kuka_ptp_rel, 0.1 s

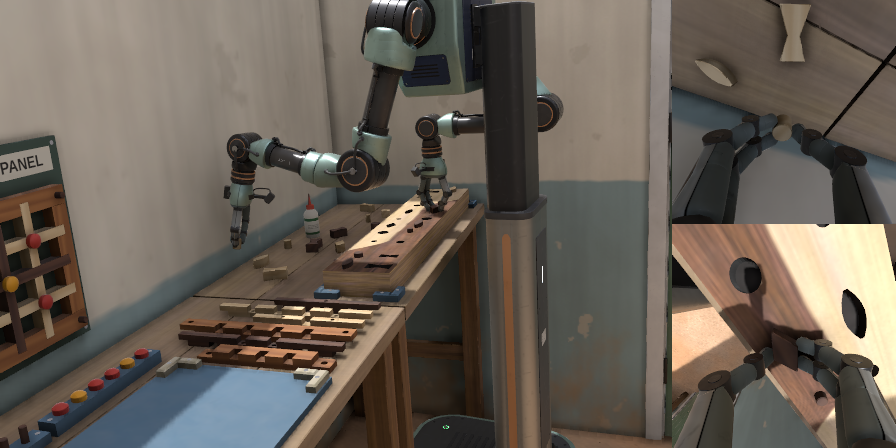R joints -43 4 134 3 -92 24, 186 -249 77, -2 -1 -100, 94 -35 -1, 22, tips 0 -18 146, 12 21 146, -12 21 147. L joints 10 5 95 1 -93 -64, 518 285 110, 21 7 -97, -43 90 -3, 13, tips 0 16 146, 12 -15 146, -12 -14 147. Torso joints 863. Base. Camera -531 1642 534, 48 -85 -23, -88 -47 -9

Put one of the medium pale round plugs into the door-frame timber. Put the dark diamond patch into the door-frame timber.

R: GRIP(19.6)
R: SET_thumb({thumb_x 0.0, thumb_y -4.0, thumb_z 1.0})
R: SET_index({index_x 0.0, index_y 2.0, index_z 1.0})
R: SET_middle({middle_x 0.0, middle_y 2.0, middle_z 1.0})
L: GRIP(0.2)
